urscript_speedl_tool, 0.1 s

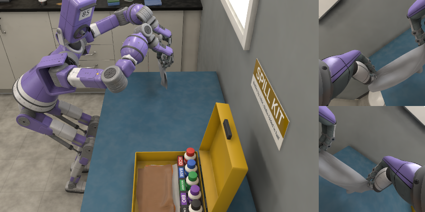R 29 844 1411, 3 100 0, 100 -3 1, 0, tips 14 36 123, 25 47 124, 5 50 123, -10 43 56. L 27 844 1592, 2 100 0, -100 2 0, 0, tips 19 -40 123, 23 -54 124, 7 -48 126, -10 -44 55. Base. Camera 1838, 0 62 78, 100 0 0

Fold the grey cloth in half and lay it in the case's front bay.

speedl(in_tool([0.000, -0.131, -0.045, 0.00, 0.00, 0.00]), a=5) # right
rq_move(255) # right
set_thumb([0.000, 0.000, 0.000]) # right
set_index([0.000, 0.000, 0.000]) # right
set_middle([0.000, 0.000, 0.000]) # right
set_ring([0.000, 0.000, 0.000]) # right
speedl(in_tool([0.006, 0.126, -0.030, 0.00, 0.00, 0.00]), a=5) # left
rq_move(254) # left
set_thumb([0.000, 0.000, 0.000]) # left
set_index([0.000, 0.000, 0.000]) # left
set_middle([0.000, 0.000, 0.000]) # left
set_ring([0.000, 0.000, 0.000]) # left
set_base([0.000, 0.000, 0.00])
